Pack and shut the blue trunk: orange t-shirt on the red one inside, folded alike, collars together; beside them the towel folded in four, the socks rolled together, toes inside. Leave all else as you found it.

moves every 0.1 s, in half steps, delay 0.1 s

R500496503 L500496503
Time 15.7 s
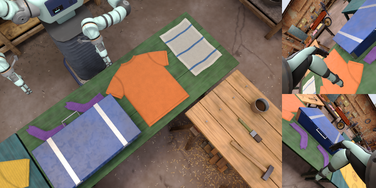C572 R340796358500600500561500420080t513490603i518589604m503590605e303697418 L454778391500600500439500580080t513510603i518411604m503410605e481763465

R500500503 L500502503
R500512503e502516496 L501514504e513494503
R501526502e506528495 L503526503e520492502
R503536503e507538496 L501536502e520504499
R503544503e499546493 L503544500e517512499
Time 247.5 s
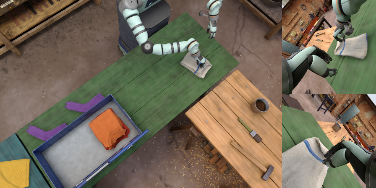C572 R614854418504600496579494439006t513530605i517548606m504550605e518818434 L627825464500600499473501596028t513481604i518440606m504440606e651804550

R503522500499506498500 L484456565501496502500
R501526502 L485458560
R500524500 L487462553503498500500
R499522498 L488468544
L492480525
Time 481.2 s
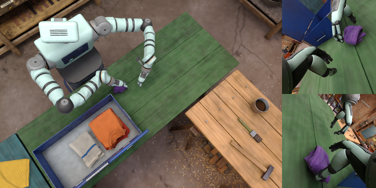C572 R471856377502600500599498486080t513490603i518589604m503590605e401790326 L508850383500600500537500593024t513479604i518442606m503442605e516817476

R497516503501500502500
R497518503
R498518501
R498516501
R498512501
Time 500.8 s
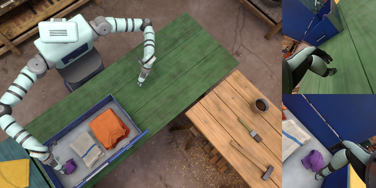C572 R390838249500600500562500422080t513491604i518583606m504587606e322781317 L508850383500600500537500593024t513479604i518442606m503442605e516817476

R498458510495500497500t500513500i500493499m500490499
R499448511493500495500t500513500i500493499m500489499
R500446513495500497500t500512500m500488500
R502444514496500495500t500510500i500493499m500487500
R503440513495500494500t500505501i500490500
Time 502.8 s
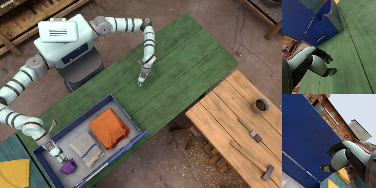C572 R412772259525591466555458428040t513513605i518566605m503566605e324767321 L508850383500600500537500593024t513479604i518442606m503442605e516817476

R542432509488500489500
R542428509487500490500
R542426509487500490500
R540424508487498490500e546476498
R542424507487498490500
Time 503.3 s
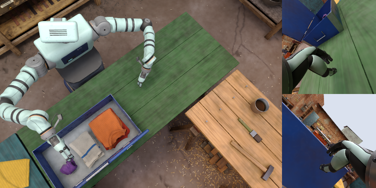C572 R425752261534583456551444434040t513513605i518566605m503566605e334762319 L508850383500600500537500593024t513479604i518442606m503442605e516817476

R542432504487498490500
R543442501488498489500
R540456498489500491500
R537470495489500491500
R539482491491500492500
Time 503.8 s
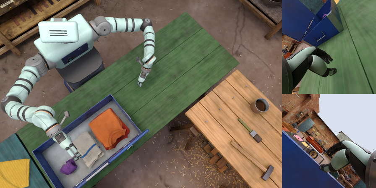C572 R437737260541575448547434441040t513513605i518566605m503566605e347757319 L508850383500600500537500593024t513479604i518442606m503442605e516817476

R540492485493500495500
R540498482
R542502478496500498500
R539502475
R533502477497500497500
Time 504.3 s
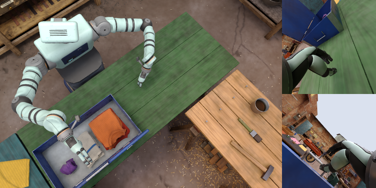C572 R450736255543571445545430445040t513513605i518566605m503566605e359757319 L508850383500600500537500593024t513479604i518442606m503442605e516817476

R518500487
R503498497
hold
hold
hold
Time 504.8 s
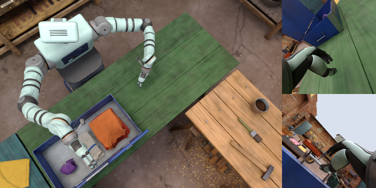C572 R453736252544570444544429445040t513513605i518566605m503566605e366758319 L508850383500600500537500593024t513479604i518442606m503442605e516817476

hold
hold
R497498503
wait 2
R499502496
R501508489
R503510485
R502512480
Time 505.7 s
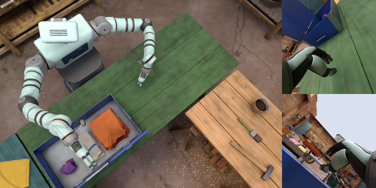C572 R454738250544570444544429445040t513513605i518566605m503566605e367759319 L508850383500600500537500593024t513479604i518442606m503442605e516817476

R502512480
R503510482
R503510485
R503508487
R499504493
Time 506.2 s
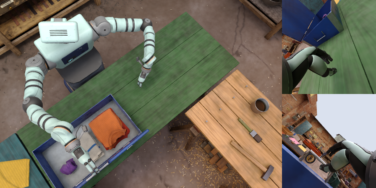C572 R456741245544570444544429445040t513513605i518566605m503566605e371761319 L508850383500600500537500593024t513479604i518442606m503442605e516817476

hold
hold
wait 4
R495496504
hold
hold
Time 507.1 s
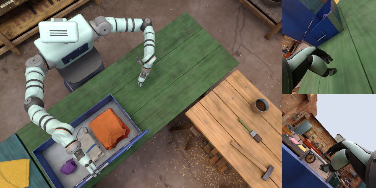C572 R456742243544570444544429445040t513513605i518566605m503566605e372761319 L508850383500600500537500593024t513479604i518442606m503442605e516817476

hold
R498502501t500501500i500498500m500498500
R502506499t500505500i500497500
R502508496t500503500i500498500
R505510496
R505510496t500506499i500496500m500497500
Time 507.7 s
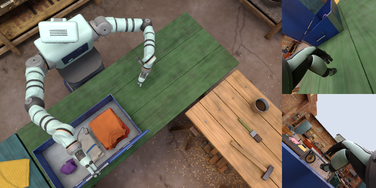C572 R457744243544570444544429445035t513516605i518564605m504564605e373762319 L508850383500600500537500593024t513479604i518442606m503442605e516817476

R503510495t500501500i500499500m500499500
R503510495t500505500i500497500m500498500
R503510497t500498500i500499500
R503508497i500499500
R500506497
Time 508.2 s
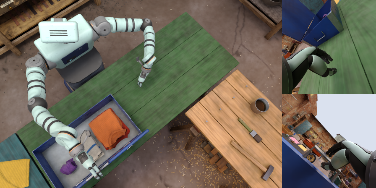C572 R459747241544570444544429445029t513520604i518561605m504562605e376763319 L508850383500600500537500593024t513479604i518442606m503442605e516817476

R497504500i500501500
R497500503
hold
hold
Rt500502500i500497500m500497500
Rt500505500i500495500m500495500
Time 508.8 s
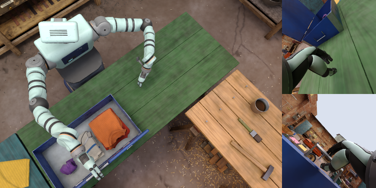C572 R459748240544570444544429445032t513517604i518562605m504562605e377764319 L508850383500600500537500593024t513479604i518442606m503442605e516817476

hold
Rt500504500i500495500m500495500
Rt500503500i500495500m500495500
Rt500503500i500495500m500495500
Rt500504500i500495500m500495500
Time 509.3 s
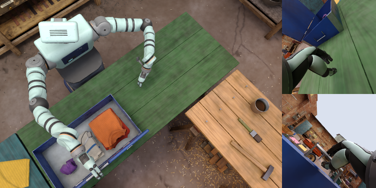C572 R459748240544570444544429445019t513523604i518554605m504554605e377764319 L508850383500600500537500593024t513479604i518442606m503442605e516817476

Ri500495500m500495500
Rt500504500i500495500m500495500
Rt500504500i500495500m500495500
Rt500504500i500494500m500495500
Rt500504500i500494500m500495500
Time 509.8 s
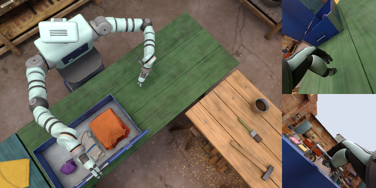C572 R459748240544570444544429445006t513528604i518547606m504547605e377764319 L508850383500600500537500593024t513479604i518442606m503442605e516817476

Rt500504500m500495500
Rt500504500
Rt500504500
Rt500504500
Rt500501500i500496499
Rt501509496i499490496m500497498
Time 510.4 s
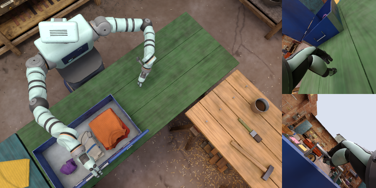C572 R459748240544570444544429445000t513534605i518544606m504542605e377764319 L508850383500600500537500593024t513479604i518442606m503442605e516817476

Rt502517492i498484493m500494496
Rt502522489i498481491m501492496
Ri498483492
hold
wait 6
R495496507
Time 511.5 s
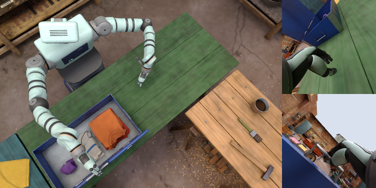C572 R460748240544570444544429445000t514536603i517542605m506537603e377764319 L508850383500600500537500593024t513479604i518442606m503442605e516817476

hold
R494496505
hold
hold
R489496512
R481496521e470496492
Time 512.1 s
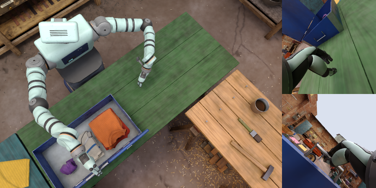C572 R459748240544570444544429445000t514536603i517542605m506537603e376764319 L508850383500600500537500593024t513479604i518442606m503442605e516817476

R478496526e462492492
R476496528e467498491
R475496529e462504492
R474498532499500498500e460500492
R473498533e459498495
